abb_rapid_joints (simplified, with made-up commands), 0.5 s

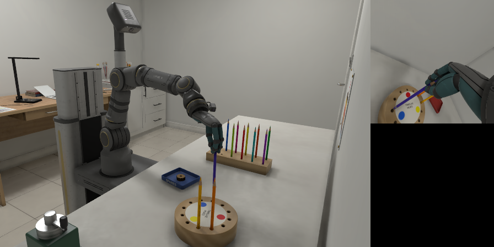R joints 8 10 3 87 -39 38 48, 589 -113 982, 26 -18 -95, 80 -50 32, 0, tips 13 33 103, 20 46 105, 5 43 105. Torso joints 356. Base. Camera 891 -728 1252, -52 80 -28, 83 55 3
MoveAbsJ [8.1,9.7,2.8,86.9,-38.7,37.6,47.6], v10, fine, tool0;
g_MoveTo 0.0;
Set_thumb [12.8,33.3,103.4];
Set_index [20.0,46.4,105.0];
Set_middle [4.7,42.7,104.7];
Set_torso [355.9];
Set_base [0.0,0.0,0.0];

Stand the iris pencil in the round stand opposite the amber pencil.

MoveAbsJ [7.8,9.5,2.6,87.8,-39.5,37.0,48.6], v10, fine, tool0;
g_MoveTo 0.2;
Set_thumb [12.8,36.2,102.7];
Set_index [19.3,44.0,104.4];
Set_middle [5.5,42.2,104.1];
